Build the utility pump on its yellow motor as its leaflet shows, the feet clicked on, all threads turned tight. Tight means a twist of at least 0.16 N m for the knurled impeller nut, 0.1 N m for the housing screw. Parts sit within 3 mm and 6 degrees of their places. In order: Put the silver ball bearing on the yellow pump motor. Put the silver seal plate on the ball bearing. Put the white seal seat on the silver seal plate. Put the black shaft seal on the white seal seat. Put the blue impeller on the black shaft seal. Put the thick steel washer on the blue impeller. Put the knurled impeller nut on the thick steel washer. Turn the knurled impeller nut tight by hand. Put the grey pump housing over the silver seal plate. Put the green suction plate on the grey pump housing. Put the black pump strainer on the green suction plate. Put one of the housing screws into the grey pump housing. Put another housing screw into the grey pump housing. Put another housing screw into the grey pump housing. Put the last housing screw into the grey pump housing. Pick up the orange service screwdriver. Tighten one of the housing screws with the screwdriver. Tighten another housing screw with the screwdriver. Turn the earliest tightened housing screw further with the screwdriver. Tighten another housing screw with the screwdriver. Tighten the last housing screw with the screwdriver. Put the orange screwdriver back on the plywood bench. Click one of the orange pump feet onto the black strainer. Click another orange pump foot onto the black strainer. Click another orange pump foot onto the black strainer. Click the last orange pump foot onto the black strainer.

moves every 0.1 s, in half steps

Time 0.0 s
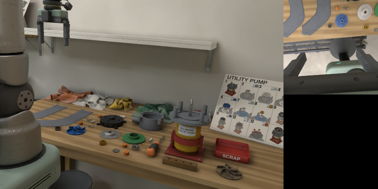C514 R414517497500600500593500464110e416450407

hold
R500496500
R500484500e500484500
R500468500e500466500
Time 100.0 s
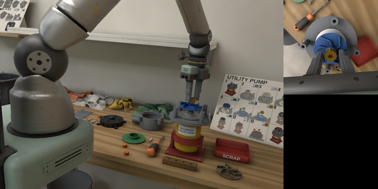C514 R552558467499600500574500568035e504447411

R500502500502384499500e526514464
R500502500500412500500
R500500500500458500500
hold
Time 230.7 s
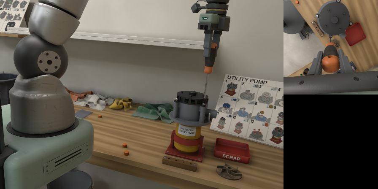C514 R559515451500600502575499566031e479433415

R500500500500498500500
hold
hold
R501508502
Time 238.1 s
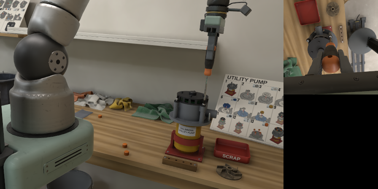C514 R559517451500600499451499413031e475436429

R499504498498574501500
R499504498498574501500e493510526
R499504498497572499500
R497504499497572499500
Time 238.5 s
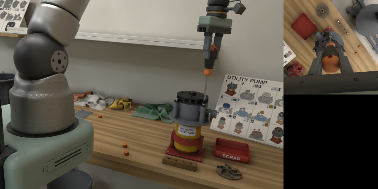C514 R559517451499600499413499451031e473438433

R499504498498574501500
R499504498498574501500
R497504499497574499500
R497504499497574499500
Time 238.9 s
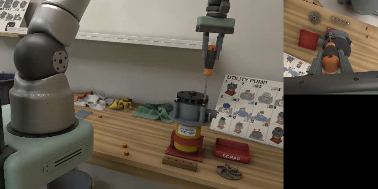C514 R559517451499600500400499497031e472439437

R497504499498574501500
R497504499498574501500
R497504499498574501500
R500500500500488500500
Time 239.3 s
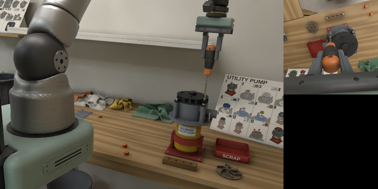C514 R558517451499600501412499548031e471442441

hold
hold
hold
hold
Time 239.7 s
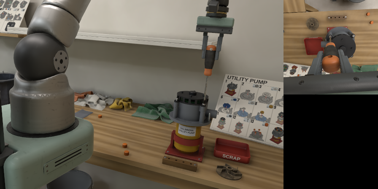C514 R559517451499600500405499532031e471441439

R500502500500534500500
R497504499498564501500
R498504501498546501500
R499504498498518501500
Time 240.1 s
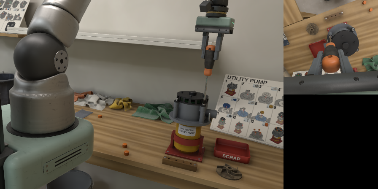C514 R558517451499600501418499558031e470442442

R499504498
hold
R499504498498502501500
R499504498499490503500
R499502498499478503500
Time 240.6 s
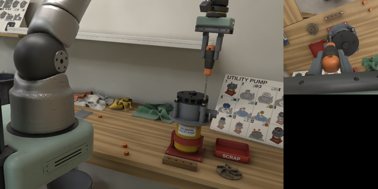C514 R558517451499600501417499556031e471442442

R499484498498480501500
R498464501498484501500
R496446509500456500500
R493440517502420499500
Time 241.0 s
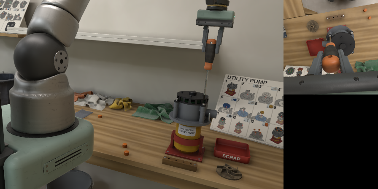C514 R558510452499600500407499536031e470440438

R489448526502402499500
R486462534502398499500
R486474539502398499500e497492486
R483480538502398499500
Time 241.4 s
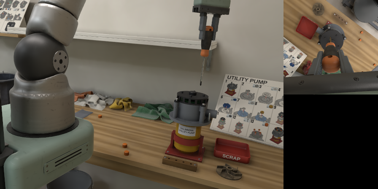C514 R555501458499600500408500462031e469436433

R482486539500398500500
R483490538500398500500
R484494540502398499500
R484496540502398499500
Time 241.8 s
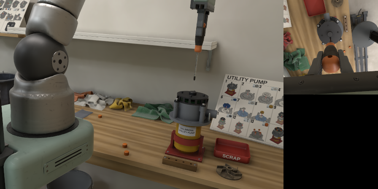C514 R552499467500600500461500408031e469435430

R483498538500398500500
R483504540500398500500
R484510540501398497500
R484516540501398497500
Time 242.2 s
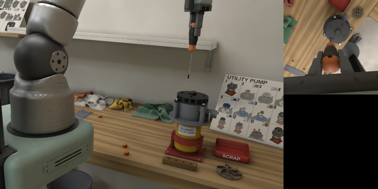C514 R548500476500600501537500407031e470435429

R484528535499398498500
R487538531500400500500
R491546522500410500500
R495548512499426498500
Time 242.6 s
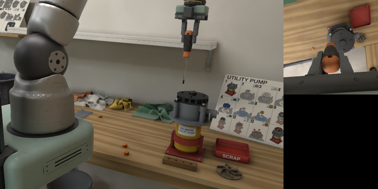C514 R545508482500600501590500456031e472436430

R498542505499454498500e502504508
R498530501500482500500
R498516501
R501504497500498500500
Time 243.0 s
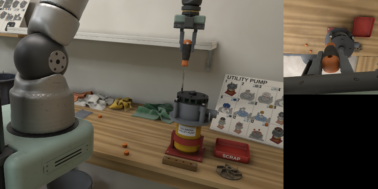C514 R545515483501600500597499476031e473436431

hold
hold
R500506500500502500500
R502510499
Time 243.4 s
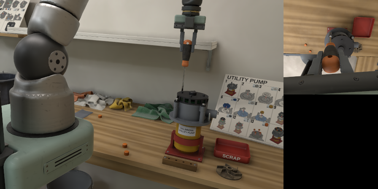C514 R545515483501600501597499477031e473436431

R502514499499502498500
R500514500
hold
R500506500
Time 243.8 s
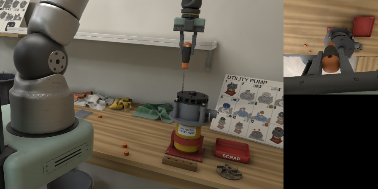C514 R545517483501600500597499476031e473437431

hold
hold
R503506501500530500500
R503506501500560500500
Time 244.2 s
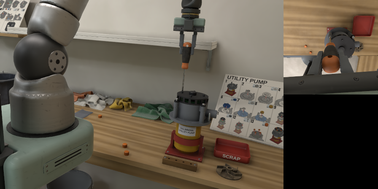C514 R545517483501600500595499467031e473437432

R502506499500572500500
R502506499501574497500
R502506499499574498500
R502506499500572500500
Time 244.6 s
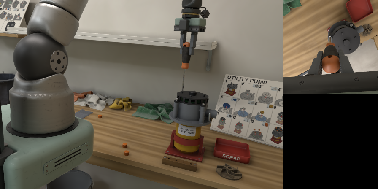C514 R545517483501600500564499423031e472438434

R502506499500572500500
R500506500499574498500
R500506500499574498500
R502506499499574498500
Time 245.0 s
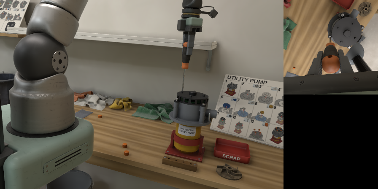C514 R545517482501600499515499401031e470439437

R502506499500574500500e489508522
R500506500499572498500
R499506498499574498500
R499506498499574498500
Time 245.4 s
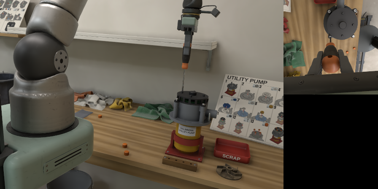C514 R545517482500600499462499408031e468440440

R502506499498574501500
R500506500497574499500
R499506498499574498500
R499506498499570498500
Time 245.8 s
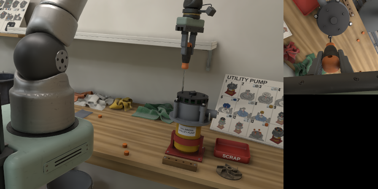C514 R545517482499600499419499441031e466441443

R500506500498554501500
R500506500498536501500
R499506498499528498500
R499506498499528498500
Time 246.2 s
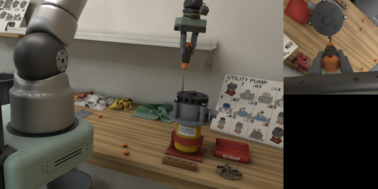C514 R545517482499600500406499467031e465442445

R500506500498528501500
R500506500498530501500
R500506500498546501500e489512519
R497506499497562499500
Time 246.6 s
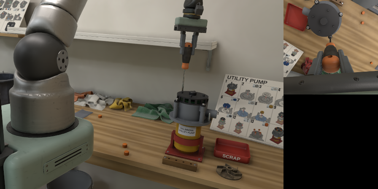C514 R545517482498600500400498491031e464444447

R498506501497554499500
R502500499500478500500
hold
hold
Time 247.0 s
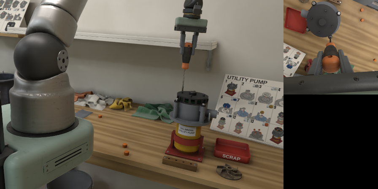C514 R545517482498600500400498494031e464444447

hold
hold
R500502500500534500500
R497506499499564498500
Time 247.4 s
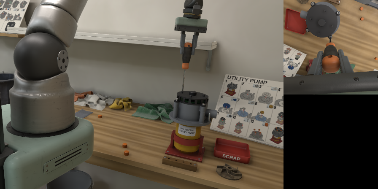C514 R545517482498600500400498504031e464444448

R497506499497546499500
R500506500497518499500
R500506500498508501500
R499506498
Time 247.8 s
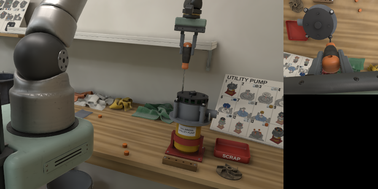C514 R545517482498600500403498523031e463445449

R499506498500502500500
R499506498500490500500
R500502500498480501500
R500488500498482501500
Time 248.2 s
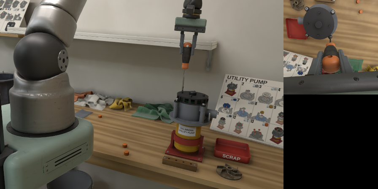C514 R545517482499600500401499516031e463444449

R502470499500482500500
R507464496500452500500
R513470495502418499500
R519480493503402501500
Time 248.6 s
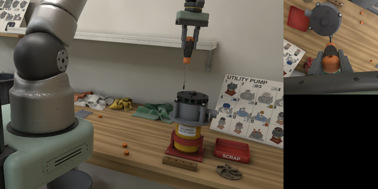C514 R547511481499600500402499479031e465442445

R519484493503398501500
R520490494502398499500e523496484
R520492494502396499500e521498485
R517494494502396499500e523496484
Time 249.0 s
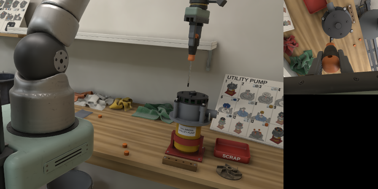C514 R550509480499600500437499422031e470441440

R517494494502396499500
R515494494502396499500
R517494494502396499500
R517494494502396499500
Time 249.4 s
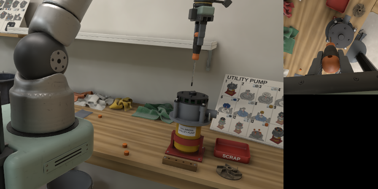C514 R554507478499600501521501402031e475440436

R517496494500396500500
R517496494500396500500
R518496495502396499500
R518496495502396499500
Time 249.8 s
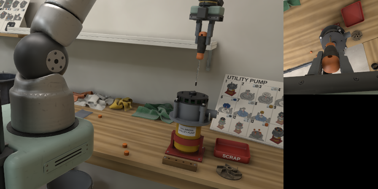C514 R558506477499600501584501446031e480440432

R517498494502396499500
R517500494502396499500
R518500495504394498500e517504489
R520502494501396497500
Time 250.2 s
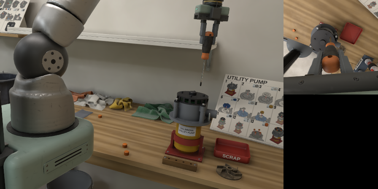C514 R562506476499600501597501523031e485441429

R520506494501396497500
R519510493502396499500
R517514494502398499500
R512520496501408497500
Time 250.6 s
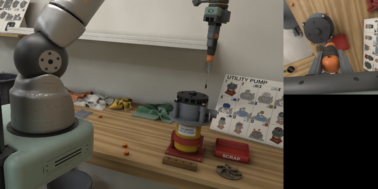C514 R566508474499600501553499585031e490442426

R505522497501424497500
R501522497502454499500
R500522500500480500500
R500514500500494500500
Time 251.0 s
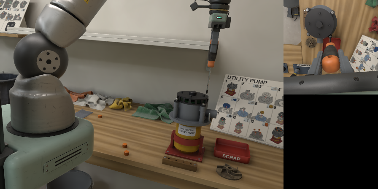C514 R567513474499600502518498598031e492443425

R501504502
hold
R500500500
hold
R499504498
